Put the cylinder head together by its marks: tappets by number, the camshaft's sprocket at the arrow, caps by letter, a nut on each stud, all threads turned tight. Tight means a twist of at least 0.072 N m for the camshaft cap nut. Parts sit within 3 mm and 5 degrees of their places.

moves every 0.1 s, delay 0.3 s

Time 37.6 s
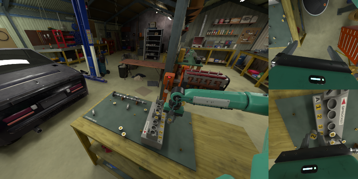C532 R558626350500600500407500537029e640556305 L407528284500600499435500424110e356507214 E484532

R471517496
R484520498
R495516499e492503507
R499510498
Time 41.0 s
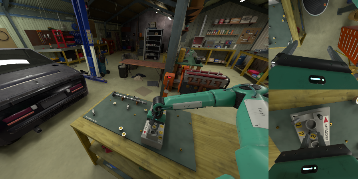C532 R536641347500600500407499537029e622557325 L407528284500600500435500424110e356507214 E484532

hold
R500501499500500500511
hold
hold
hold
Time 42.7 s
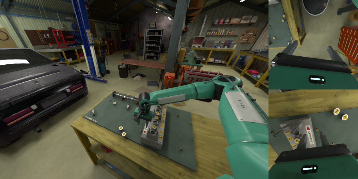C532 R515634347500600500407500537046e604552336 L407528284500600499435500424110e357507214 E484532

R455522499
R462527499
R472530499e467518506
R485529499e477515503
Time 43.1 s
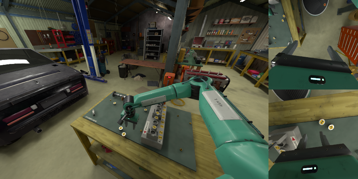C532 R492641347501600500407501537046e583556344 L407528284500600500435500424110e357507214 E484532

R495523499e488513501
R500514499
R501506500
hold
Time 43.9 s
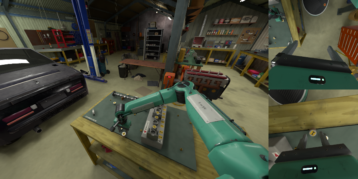C532 R481655347500600500407500537046e567565347 L407527284500600500435500424110e357506214 E484532

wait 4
R502500500
hold
hold
hold
R502502499
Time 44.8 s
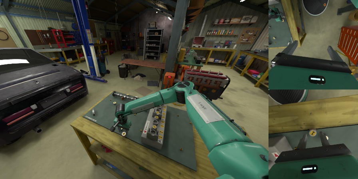C532 R481655347500600500407500537046e568565347 L407527284500600500435500424110e357506214 E484532

R502506499
R502510499
R502512499
R502509499
R501506499
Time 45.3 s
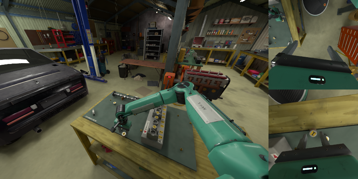C532 R482657347500600500407500537046e568566347 L407527284500600500435500424110e357506214 E484532

hold
hold
R501499500
R501499500500500500460
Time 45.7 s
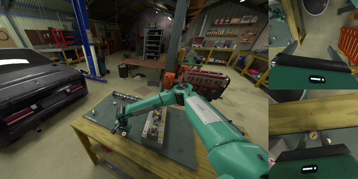C532 R482661347500600500407500537046e567568346 L407527284500600500435500424110e357506214 E484532

R502499500500500500460
R501499499500500500465
hold
hold
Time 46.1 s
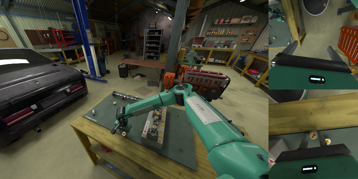C532 R482661347500600500407500537030e567568346 L407527284500600500435500424110e357506214 E484532

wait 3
R501493499
R502484499
R506470499
R511459497
R519452496
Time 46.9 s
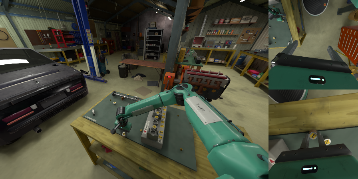C532 R482660347500600500407500537029e567568346 L407527284500600500435500424110e357506214 E484532

R526450495e529469494
R533451495
R537455494
R541459493
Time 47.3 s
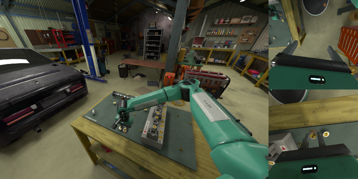C532 R486645346500600500407500537029e574560346 L407527284500600500435500424110e357506214 E484532

R544464492
R549468492
R552475491e552490475
R552487491
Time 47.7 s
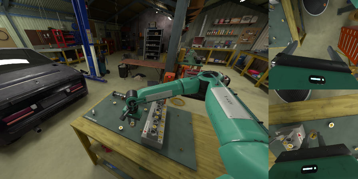C532 R498628345500600500407500537029e590548341 L407527284500600500435500424110e357506214 E484532

R549501491
R538519493
R527531496
R515535498
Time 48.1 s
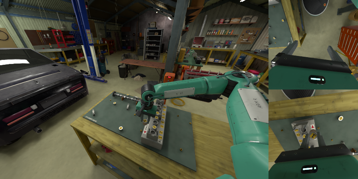C532 R520617341500600500407499537029e612546331 L407528284500600500435500424110e356507214 E484532

R507532498e500512501
R502523498
R500513499
R500505499
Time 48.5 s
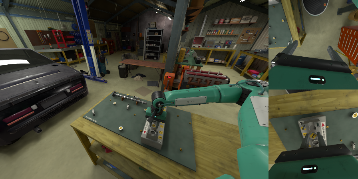C532 R532628339500600500407500537029e622553324 L406528284500600499435500424110e356507214 E484532

R500502499
hold
hold
hold
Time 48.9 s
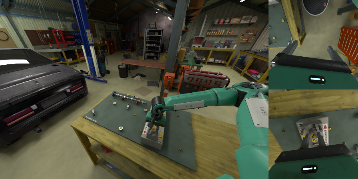C532 R533635339500600500407500537029e621555325 L407528284500600500435500424110e356507214 E484532

hold
hold
hold
hold
R500499499
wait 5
R500500499
R500502498
R500504498
R500504498
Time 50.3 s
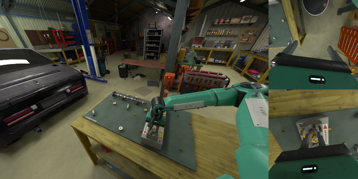C532 R533636339500600500407500537029e621555325 L407528284500600500435500424110e356507214 E484532

R500504499
R500504499
R500505499
R501505499
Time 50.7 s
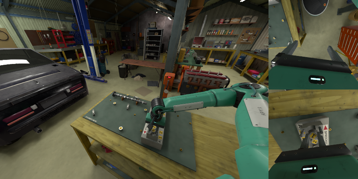C532 R532638339500600500407500537029e621556326 L407528284500600500435500424110e356507214 E484532

R501504499
R500504499
R500504499
R500504499
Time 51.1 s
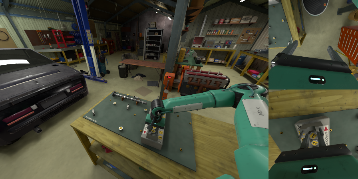C532 R533640339500600500407500537029e620557326 L407528284500600500435500424110e356507214 E484532

hold
hold
R501500499500500501511
hold
